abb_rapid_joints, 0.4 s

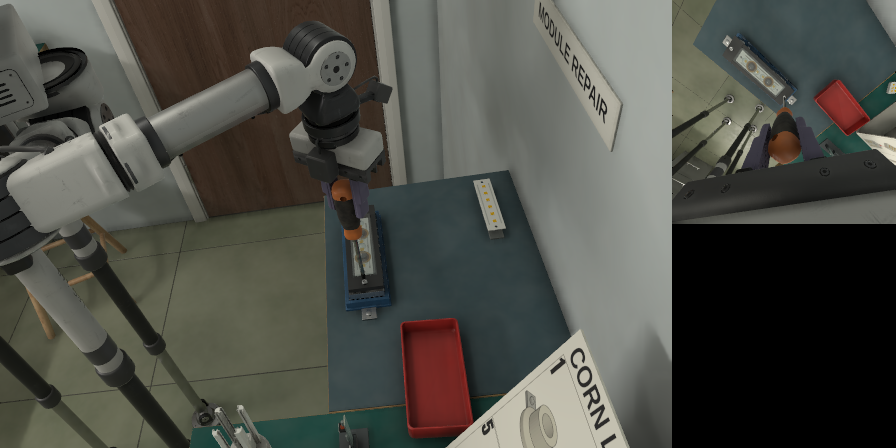R joints 105 109 -80 110 -68 92 -25, 547 -321 218, 0 1 -100, 53 -85 -1, 33. Torso joints 672. Camera 358 -880 759, 20 69 -70, 89 -43 -16
MoveAbsJ [105.0,109.4,-80.5,110.4,-68.2,91.7,-24.6], vmax, fine, tool0;
g_MoveTo 33.2;
Set_torso [672.2];

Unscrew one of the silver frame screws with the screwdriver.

MoveAbsJ [104.9,109.9,-80.7,110.3,-67.8,91.3,29.8], vmax, fine, tool0;
g_MoveTo 23.5;
